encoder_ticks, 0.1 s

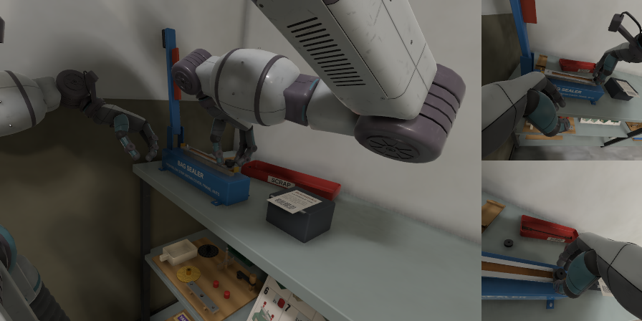R joints 70 17 -91 122 26 -115 115, 465 94 118, 0 0 -100, 93 -36 0, 34, tips 21 30 153, 34 85 155, 10 85 155. L joints -32 15 30 140 66 -66 18, 293 273 107, 6 -71 -70, -98 -19 11, 30, tips 21 -33 153, 30 -83 155, 6 -83 155. Torso joints 554. Base. Camera -27 -439 334, 68 68 -29, 72 -68 10
2843,2245,1008,3434,2348,738,3356,34,21,30,153,34,85,155,10,85,155,1683,2213,2391,3640,2800,1301,2255,30,21,-33,153,30,-83,155,6,-83,155,554,0,0,2048

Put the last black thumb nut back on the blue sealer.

2849,2245,1007,3437,2355,736,3360,34,21,30,153,34,85,155,10,85,155,1683,2214,2391,3640,2800,1301,2255,31,22,-33,153,30,-83,155,6,-83,155,554,0,0,2048
